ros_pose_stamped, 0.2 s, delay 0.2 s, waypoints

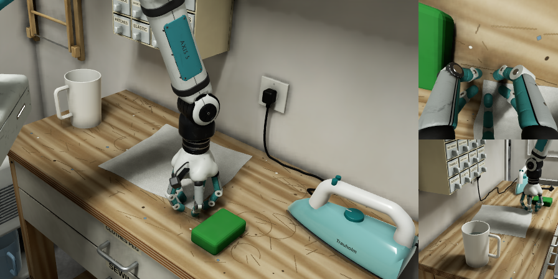R 493 222 14, 0 0 -100, -14 99 0, 43, tips 0 -32 145, 27 -9 145, 17 23 145, -17 23 145, -26 -9 145. Camera 412 -636 676, 11 86 -49, 99 -9 7
pose: {position: {x: 0.4930, y: 0.2219, z: 0.0145}, orientation: {x: 0.071, y: -0.997, z: -0.001, w: 0.002}}
gripper: {position: 0.0428}
thumb: {thumb_x: 0.0000, thumb_y: -0.0317, thumb_z: 0.1453}
index: {index_x: 0.0267, index_y: -0.0088, index_z: 0.1449}
middle: {middle_x: 0.0166, middle_y: 0.0229, middle_z: 0.1450}
ring: {ring_x: -0.0165, ring_y: 0.0228, ring_z: 0.1449}
little: {little_x: -0.0265, little_y: -0.0088, little_z: 0.1450}

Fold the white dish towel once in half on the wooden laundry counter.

pose: {position: {x: 0.4928, y: 0.2245, z: 0.0144}, orientation: {x: 0.072, y: -0.997, z: -0.001, w: 0.002}}
thumb: {thumb_x: 0.0000, thumb_y: -0.0313, thumb_z: 0.1466}
index: {index_x: 0.0270, index_y: -0.0091, index_z: 0.1462}
middle: {middle_x: 0.0167, middle_y: 0.0233, middle_z: 0.1462}
ring: {ring_x: -0.0166, ring_y: 0.0238, ring_z: 0.1461}
little: {little_x: -0.0268, little_y: -0.0091, little_z: 0.1462}
